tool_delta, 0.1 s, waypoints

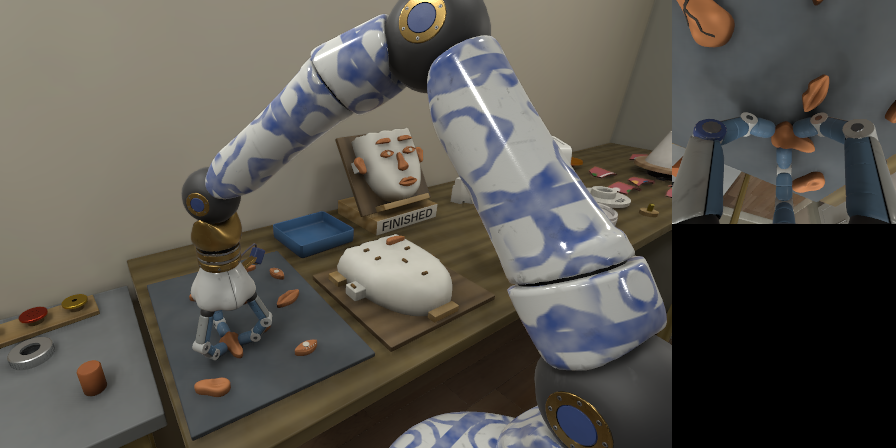R -162 434 474, 0 100 0, 60 0 -80, 24, tips 0 -20 133, 17 10 133, -17 10 133. Base. Camera 431, 1 42 91, 100 -1 0

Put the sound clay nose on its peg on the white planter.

R500500501500500500485t500502498i495497497m505497497 B500500500
